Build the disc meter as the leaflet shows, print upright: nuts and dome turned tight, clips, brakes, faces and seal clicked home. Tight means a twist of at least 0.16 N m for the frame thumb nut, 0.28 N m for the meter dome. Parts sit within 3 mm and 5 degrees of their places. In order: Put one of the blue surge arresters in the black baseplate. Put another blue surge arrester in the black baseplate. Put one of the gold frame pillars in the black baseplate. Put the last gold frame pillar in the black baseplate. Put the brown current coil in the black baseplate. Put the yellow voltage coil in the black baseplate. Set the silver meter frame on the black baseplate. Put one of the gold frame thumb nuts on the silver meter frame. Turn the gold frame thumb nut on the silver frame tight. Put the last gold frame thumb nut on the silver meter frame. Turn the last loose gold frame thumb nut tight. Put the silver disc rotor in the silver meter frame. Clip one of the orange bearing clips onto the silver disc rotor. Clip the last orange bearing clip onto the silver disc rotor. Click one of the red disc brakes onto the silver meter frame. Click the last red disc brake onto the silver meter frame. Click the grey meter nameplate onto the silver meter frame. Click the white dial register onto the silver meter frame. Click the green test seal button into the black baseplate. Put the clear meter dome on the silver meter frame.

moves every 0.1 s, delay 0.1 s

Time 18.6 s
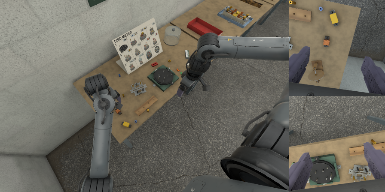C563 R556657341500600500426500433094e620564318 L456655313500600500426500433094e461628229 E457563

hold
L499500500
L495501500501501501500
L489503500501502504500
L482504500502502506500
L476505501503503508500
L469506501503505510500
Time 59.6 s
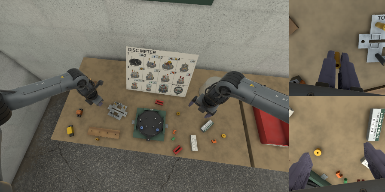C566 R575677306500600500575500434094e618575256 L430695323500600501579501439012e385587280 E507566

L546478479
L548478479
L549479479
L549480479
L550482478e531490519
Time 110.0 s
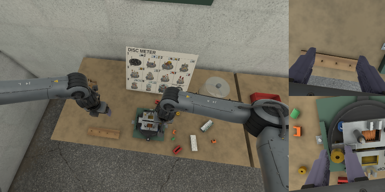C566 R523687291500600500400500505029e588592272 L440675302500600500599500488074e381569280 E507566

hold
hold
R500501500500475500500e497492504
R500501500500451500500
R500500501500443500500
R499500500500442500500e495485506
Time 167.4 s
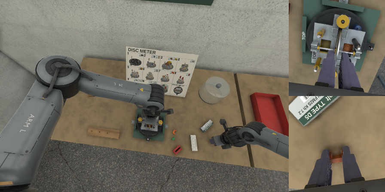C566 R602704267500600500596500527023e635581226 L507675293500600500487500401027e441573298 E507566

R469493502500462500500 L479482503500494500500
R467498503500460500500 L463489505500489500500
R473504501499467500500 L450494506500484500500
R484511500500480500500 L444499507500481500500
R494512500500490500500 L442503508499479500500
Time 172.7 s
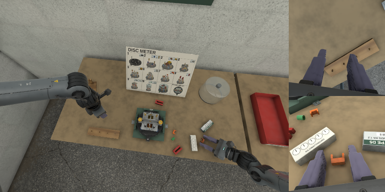C566 R585706269430550550558500582042e635595210 L440675302500600500560500420040e380571279 E507566

hold
hold
R500501500500500500472
hold
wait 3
R499501500
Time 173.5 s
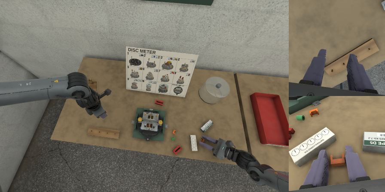C566 R585705269429550550558500582024e635595210 L440675302500600500560500420040e380571279 E507566

hold
hold
R498495499499499500500
R497485498498497498500
R489477495497491494500
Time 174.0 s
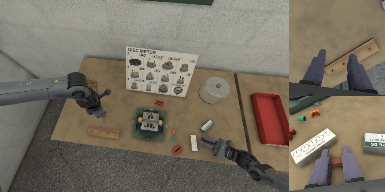C566 R585704269429551549557501582023e635594210 L440675302500600500560500420040e380571279 E507566

R475473488494483488500
R461473484492475483500
R454475482491469478500
R453478483493465475500
R455480487497463473500e488493556
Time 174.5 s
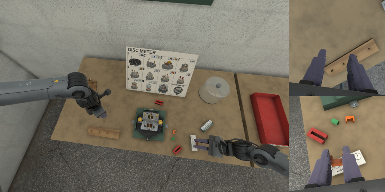C566 R564689261439579507512500599023e638579214 L440675302500600500560500420040e380571279 E507566

R458483492501464473500e477494574
R462485497504466473500e465496582
R463487502507467475500e454500582
R464489506510469478500e442499579
R465490508512471481500e429496572
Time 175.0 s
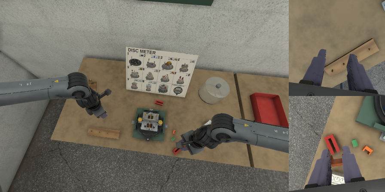C566 R543681260486599492449500586023e618577255 L440675302500600500560500420040e380571279 E507566

R463491512514471482500e418492566
R460492516516470483500e409494555
R456493520519469485500e403497540
R451496525522468487500e402499526
R450500528521469490500e408494512
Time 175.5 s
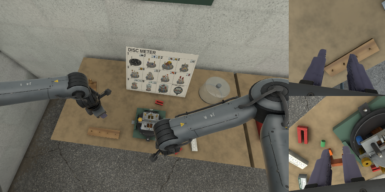C566 R520677270512596526410499543023e568575282 L440675302500600500560500420040e380571279 E507566

R456506527518474493500e425493502
R468511523514481496500e451501497
R483514512508489499500e478508497
R494512504504495500500
R499507501
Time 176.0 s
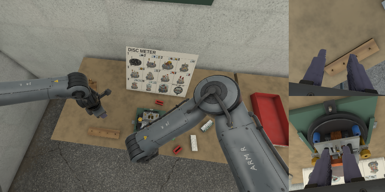C566 R506682280507586550401500514023e545575282 L440675302500600500560500420040e380571279 E507566

hold
hold
hold
R500504500
R501507500499501500500
R501508500
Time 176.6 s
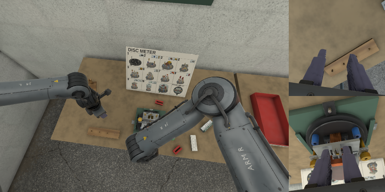C566 R505684280507586550401500513023e544577282 L440675302500600500560500420040e380571279 E507566

R500508500
R500508499499500501500
R500508499
R500510499498500500500
R500513498497500500500
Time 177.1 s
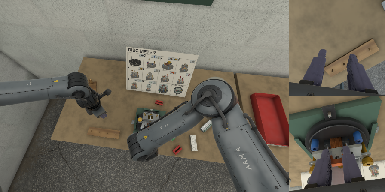C566 R505687280507586550401500514023e544579281 L440675302500600500560500420040e380571279 E507566

R500513498
R500513498496500501500
hold
hold
R500506498498500500500
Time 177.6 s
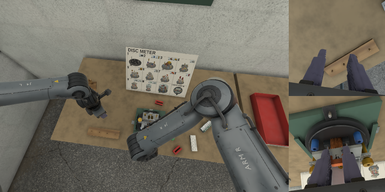C566 R505687280507586550401500513023e544579281 L440676302500600500560500420040e380571279 E507566

R500499499499500500500
R500498499
R500498499500500501500
hold
hold
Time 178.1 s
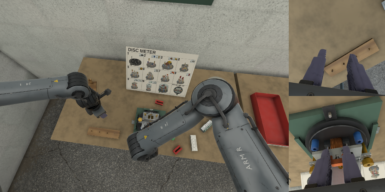C566 R506687280507587549401500513023e545578281 L440675302500600500560500420040e380571279 E507566

R500498499500501500510
R500498499500501500506
hold
hold
hold
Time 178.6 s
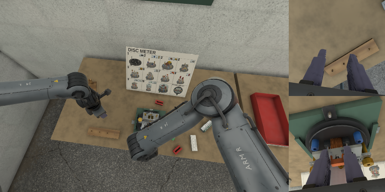C566 R506686280507587549401500514029e545578281 L440675302500600500560500420040e380571279 E507566

hold
R500498500
R500489500
R501479500500501500505
R505477497499505500500e497477503
R511481491497512501500e494476501
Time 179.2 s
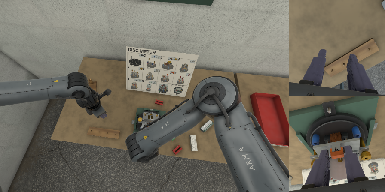C566 R506681280507587549401500515029e545575282 L440675302500600500560500420040e380571279 E507566

R523490483493524502500e499479501
R535500477490535504500e514488501
R539508479490541506500e529495503 Le500501500
R537513485490543507500e543503502
R534517493491543509500e558510499
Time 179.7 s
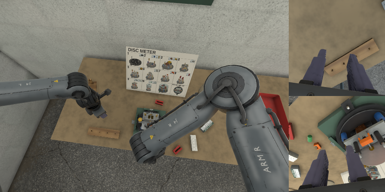C566 R520677271521593530421499561034e550566283 L440675302500600500560500420040e380571279 E507566

R530519500493542511500e565513494
R528520508495542512500e566513488
R526520514497542512500e566515482
R524519520499540512500e564524474
R522519523500537511500e555524472
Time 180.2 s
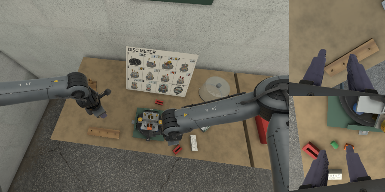C566 R538689273511599500500500600034e591576275 L440675302500600500560500420040e380571279 E507566

R520515518501527508500e537514478
R515510512502516505500
R507505506501508502500
R502501502
hold
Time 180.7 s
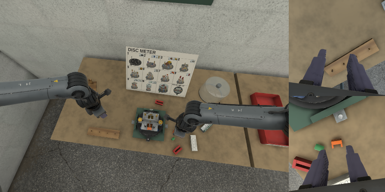C566 R546694281500600500536500593034e603580268 L440675302500600500560500420040e380571279 E507566

hold
hold
hold
R500511500501501501500
R499522499501502501500
R499526498
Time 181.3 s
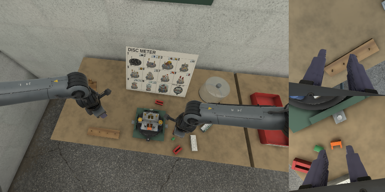C566 R546696281500600500537500593034e603581267 L440675302500600500560500420040e380571279 E507566

R499524500500501500500
R500519501
R501513500
R500507500
R500502500
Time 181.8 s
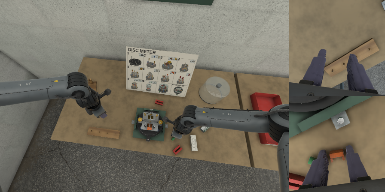C566 R545708280500600500538500592034e600589267 L440675302500600500560500420040e380571279 E507566

hold
hold
R500501500500500500479
hold
hold
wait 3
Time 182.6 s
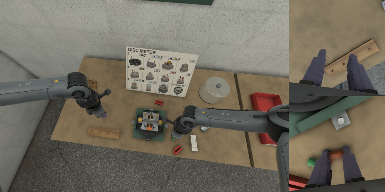C566 R545708280500600500538500592023e600589267 L440675302500600500560500420040e380571279 E507566

R500496501500502500500
R500487502500507500500
R501482509500517500500
R502485519500531500500
R502490525500540500500
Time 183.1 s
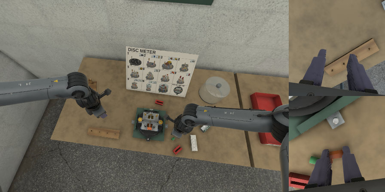C566 R546703283500600500556500583023e602587267 L440675302500600500560500420040e380571279 E507566

R502494526500544500500e498503500
R502496525500545500500
R501497525501544500500
R501498523501544500500
R502498522500545500500
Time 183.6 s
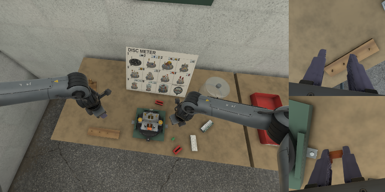C566 R547700296500600500598500522023e601590266 L440675302500600500560500420040e380571279 E507566

R503499522500545500500
R502499523500544500500
R501499523500544500500
R501500523500545500500e488506505
R502501524500545500500
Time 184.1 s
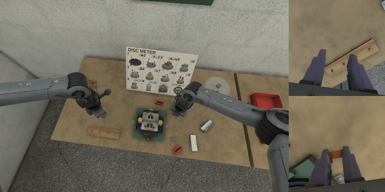C566 R548700310500600500574500433023e596596267 L440675302500600500560500420040e380571279 E507566

R502501526500545500500
R502504526500544500500
R502507525500542499500
R502510520501533499500
R501513511501521500500
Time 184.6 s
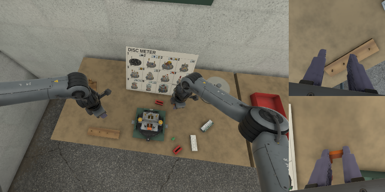C566 R549701323500600499507499400023e587600270 L440675302500600500560500420040e380571279 E507566

R501511504500510500500
R500506501500503500500
hold
hold
hold
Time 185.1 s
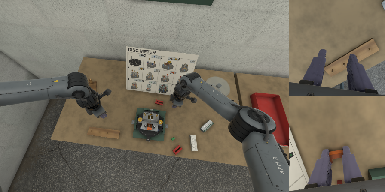C566 R549706326500600500487500401023e583603270 L440675302500600500560500420040e380571279 E507566

R501503500
R501507500
R500508500
R499506500
hold
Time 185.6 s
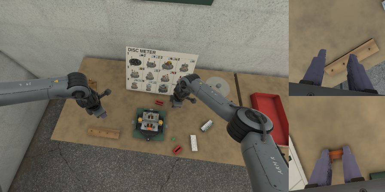C566 R549708326500600500487500401023e582604270 L440675302500600500560500420040e380571279 E507566

R500501500
hold
hold
R500501499500500500510
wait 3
R500501499
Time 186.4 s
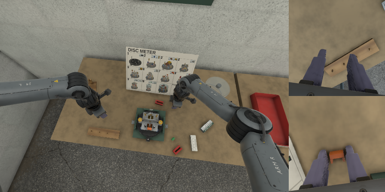C566 R549709326500600500487500401033e581604270 L440675302500600500560500420040e380571279 E507566

hold
R500496499
R500487499
R502482501500491497509
R506486501500476492500
R507492501501465488500
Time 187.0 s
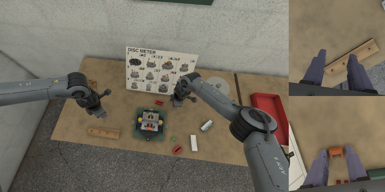C566 R550703326504600500498500400033e583601271 L440675302500600500560500420040e380571279 E507566

R509496501503459486500
R511497502505457487500e509485503
R511497503508456488500e518482500
R510498504510456489500
R507499504512457491500
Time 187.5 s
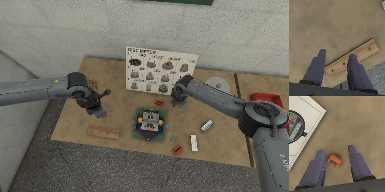C566 R555701327521595522571500430042e589593272 L440675302500600500560500420040e380571279 E507566

R505499504513456493500
R504498503514456495500
R503498503514457498500e530480487
R502498502514458501500
R500498502514458504500e528498479
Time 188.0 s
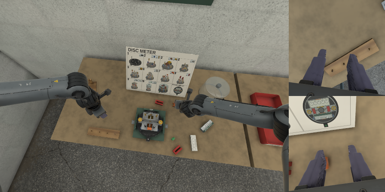C566 R558700329497584554600500506042e605583265 L440675302500600500560500420040e380571279 E507566

R499498500514457506500e531515470
R500498499514456508500e528524466
R501498498513456510500e516527474
R502498497511457512500
R502498495508459512500
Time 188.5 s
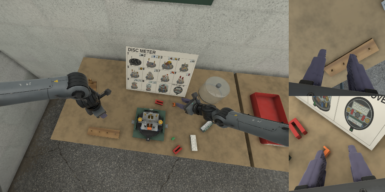C566 R558700328442566548564500577042e615593253 L440675302500600500560500420040e380571279 E507566

R503498494506463512500
R503499494503471510500
R502499494501480507500
R501499496500490503500
R501500498500497501500
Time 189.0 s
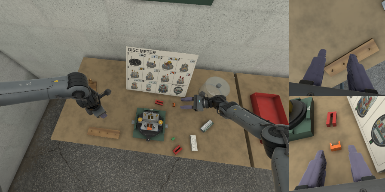C566 R559699325415551513515500599042e604605256 L440675302500600500560500420040e380571279 E507566

hold
hold
hold
R498500501
R491504502500499500500
